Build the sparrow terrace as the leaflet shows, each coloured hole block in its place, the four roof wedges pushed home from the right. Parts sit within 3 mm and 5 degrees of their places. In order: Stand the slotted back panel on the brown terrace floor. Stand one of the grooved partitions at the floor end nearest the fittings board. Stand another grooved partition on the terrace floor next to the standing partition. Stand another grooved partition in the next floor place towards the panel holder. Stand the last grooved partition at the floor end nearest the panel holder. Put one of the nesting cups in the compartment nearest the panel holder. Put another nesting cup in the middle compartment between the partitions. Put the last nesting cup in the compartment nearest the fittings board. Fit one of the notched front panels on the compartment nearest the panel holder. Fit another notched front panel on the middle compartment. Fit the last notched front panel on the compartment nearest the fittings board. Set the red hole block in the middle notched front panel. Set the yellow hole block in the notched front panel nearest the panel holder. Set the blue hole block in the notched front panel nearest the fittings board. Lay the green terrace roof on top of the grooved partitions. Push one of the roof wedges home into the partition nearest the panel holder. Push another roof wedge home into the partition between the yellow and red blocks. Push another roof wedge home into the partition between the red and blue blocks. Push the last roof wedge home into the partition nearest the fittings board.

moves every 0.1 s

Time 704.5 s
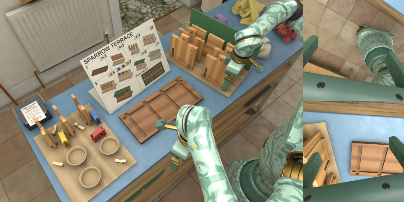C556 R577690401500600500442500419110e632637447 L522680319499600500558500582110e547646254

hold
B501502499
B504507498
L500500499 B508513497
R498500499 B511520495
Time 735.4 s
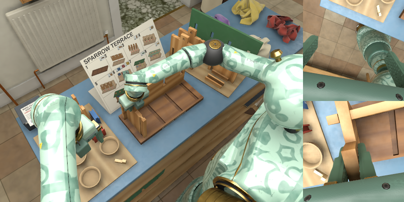C556 R477710382488598517579500561016e551647398 L450652308499600500568500574110e470616240

hold
R500499500
hold
R500500500500500500528
hold
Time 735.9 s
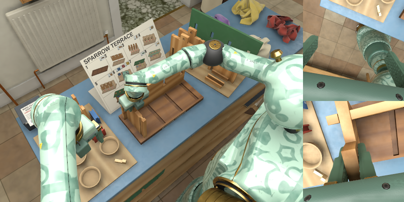C556 R477710382488598517579499561018e551647398 L450652308499600500568500574110e470616240

hold
hold
R501499500
hold
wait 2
R501490500
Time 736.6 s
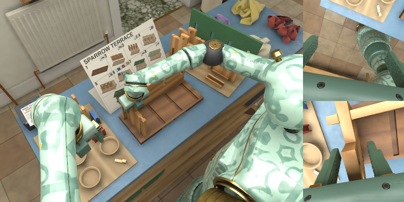C556 R477710382488598517579499561044e551647398 L450652308499600500568500574110e470616240

R501479500
R501468500
R503461504
R510463516500499500500
R518472529500498500500
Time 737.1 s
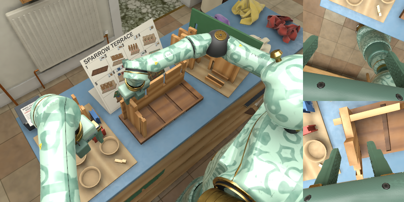C556 R479694385487598517579500561044e553636401 L450652307499600500568500574110e470616240

R524485540500498500500
R527495544500498500500
R527500545500498499500
R527500544500498499500
R527500544500498500500
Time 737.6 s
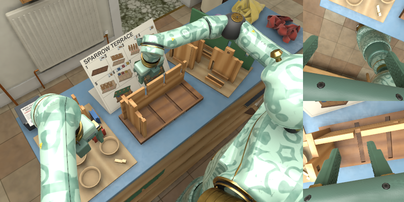C556 R493691408487598516577500564044e569633418 L450652308499600500568500574110e470616240

R527500545500497500500
R527500545e532504521
R527500545500498499500
R527500545500498500500
R527500545501498500500
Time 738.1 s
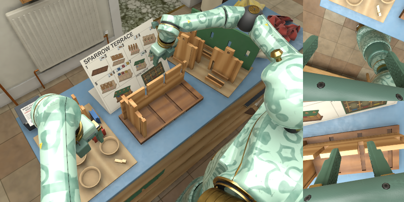C556 R508691432486598515574500568044e587635429 L450652308499600500568500574110e470616240

R527500545501497500500
R527500544
R527499545500498500500
R527499545500498500500
R527500544500498500500
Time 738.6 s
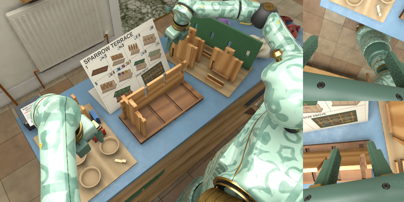C556 R523691456486598515570500571044e602636434 L450652308499600500568500574110e470616240

R527500544501498500500
R526500543501498500500
R524500541500498500500
R520500535500498500500
R516502527
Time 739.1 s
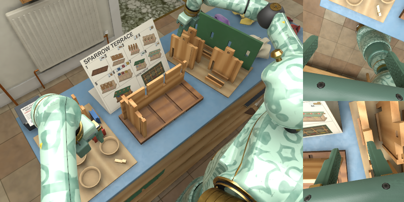C556 R537691478485598514567500574044e608637435 L450652308499600500568500574110e470616240

R511506517501499500500
R506509508
R502506503
hold
R500500499
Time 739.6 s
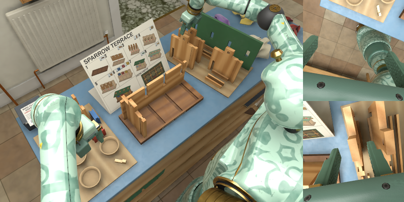C556 R540694483485598514567499575044e608639435 L450652308499600500568500574110e470616240

hold
R501501500
R500507500
R500516499
R500523499
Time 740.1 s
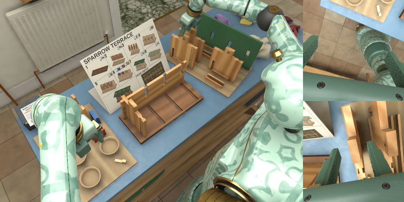C556 R540698483485598514567499575044e608641435 L450652308499600500568500574110e470616240

R500526500
R501526499
R501523499
R500517499
R500511499
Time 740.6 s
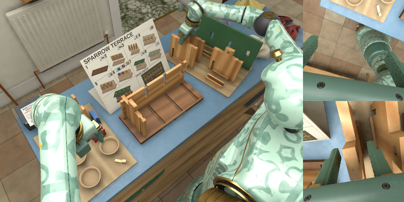C556 R540711483485598514567499575044e608647435 L450652308499600500568500574110e470616240

hold
R501501500
hold
R500500500500500500460
R500499500500500500460
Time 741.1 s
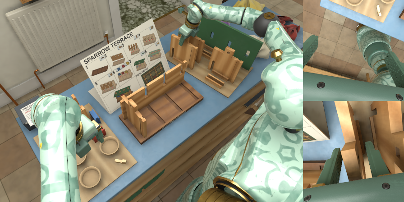C556 R540712483485598515567499575023e608648435 L450652308499600500568500574110e470616240

R500499500500500500477
hold
hold
R500499499
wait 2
R500499500500500500500
hold
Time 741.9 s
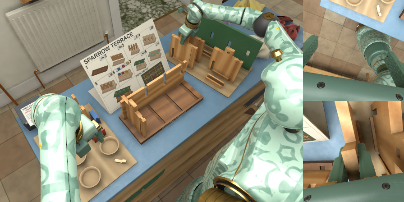C556 R540712483485598515567499575016e608648435 L450652308499600500568500574110e470616240

hold
R501499499
R501497499
R501490500
R500480500
R500468499
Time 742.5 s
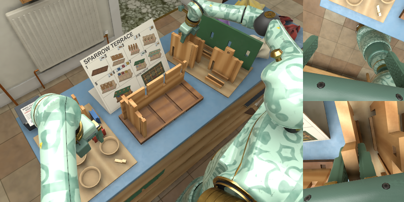C556 R540708483485598515567499575016e608646435 L450652308499600500568500574110e470616240

R501458499
R501452499
R500449499
R497448494
R494450487500501500500
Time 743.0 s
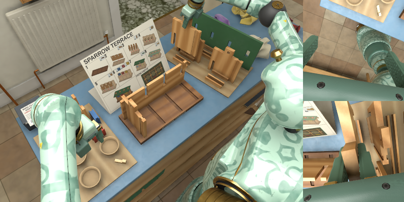C556 R539683482485598514567499574016e608634434 L450652308499600500568500574110e470616240

R490455477
R486462469500502500500
R483470462500502500500
R481476458500503500500
R481480456500503500500
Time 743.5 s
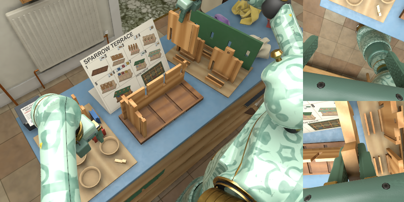C556 R531665465486598515570499572016e605623432 L450652308499600500568500574110e470616240

R480483455500503500500
R479486454500503500500
R479489453
R479493453499502500500
R479497453499503500500
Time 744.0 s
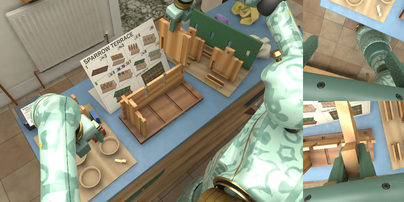C556 R519658441487598516573499568016e597618428 L450652308499600500568500574110e470616240

R479501453500503500500
R479505453500503500500
R479508454500503500500
R480511455500502500500
R481512456500502500500
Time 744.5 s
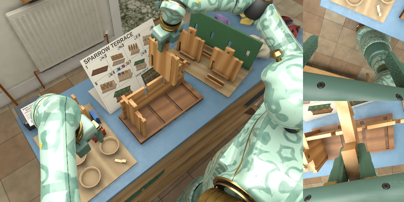C556 R507662416488598517577499564016e583618422 L450652308499600500568500574110e470616240

R482510459500502501500
R485509465500502500500
R488509472500502500500
R493510483
R497511492
